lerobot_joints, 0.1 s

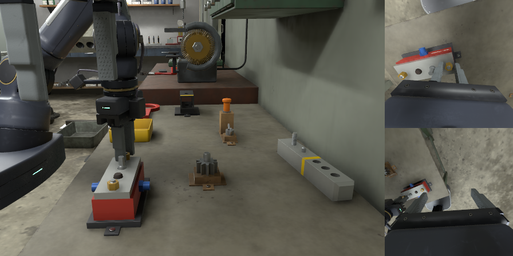R joints -14 29 -13 63 -14 90 3, 530 -251 273, 0 0 -100, 0 -100 0, 110. L joints -6 41 30 101 -43 62 -122, 428 32 79, 0 0 -100, 2 100 0, 28. Torso joints 434. Camera 722 -527 313, -25 93 -28, 97 26 -1
{"right_j1.pos": -14.3, "right_j2.pos": 28.5, "right_j3.pos": -13.2, "right_j4.pos": 63.0, "right_j5.pos": -13.7, "right_j6.pos": 90.0, "right_j7.pos": 2.7, "right_grip.pos": 100, "left_j1.pos": -5.9, "left_j2.pos": 41.5, "left_j3.pos": 30.4, "left_j4.pos": 100.7, "left_j5.pos": -42.7, "left_j6.pos": 62.0, "left_j7.pos": -122.1, "left_grip.pos": 25, "t1.pos": 433.8}

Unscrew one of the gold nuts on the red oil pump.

{"right_j1.pos": -14.3, "right_j2.pos": 28.5, "right_j3.pos": -13.2, "right_j4.pos": 63.1, "right_j5.pos": -13.7, "right_j6.pos": 90.0, "right_j7.pos": 2.7, "right_grip.pos": 100, "left_j1.pos": -4.1, "left_j2.pos": 42.2, "left_j3.pos": 32.9, "left_j4.pos": 100.8, "left_j5.pos": -44.3, "left_j6.pos": 63.0, "left_j7.pos": -133.6, "left_grip.pos": 0, "t1.pos": 433.8}
